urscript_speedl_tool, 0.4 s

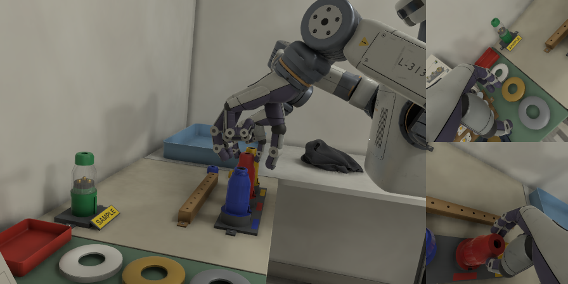R 118 240 959, 0 100 0, -81 0 59, 41, tips 11 18 124, 25 74 125, 6 75 126, -10 43 56, -22 42 51. L 69 138 549, 0 100 0, 89 0 -45, 59, tips 15 -10 124, 24 -84 126, 6 -84 126, -10 -40 66, -21 -39 60. Camera 1171, 2 21 98, 100 -9 0

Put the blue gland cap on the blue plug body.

speedl(in_tool([0.000, 0.000, 0.000, 0.00, 0.00, 0.00]), a=5) # right
rq_move(121) # right
set_thumb([0.009, -0.001, 0.000]) # right
set_index([-0.002, 0.005, 0.000]) # right
set_middle([0.000, 0.002, -0.002]) # right
set_ring([0.000, -0.003, 0.012]) # right
set_little([0.000, -0.006, 0.012]) # right
speedl(in_tool([0.000, 0.000, 0.000, 0.00, 0.00, 0.00]), a=5) # left
rq_move(98) # left
set_thumb([0.000, 0.000, 0.000]) # left
set_index([0.000, 0.000, 0.000]) # left
set_middle([0.000, 0.000, 0.000]) # left
set_ring([0.000, 0.000, 0.000]) # left
set_little([0.000, 0.000, 0.000]) # left
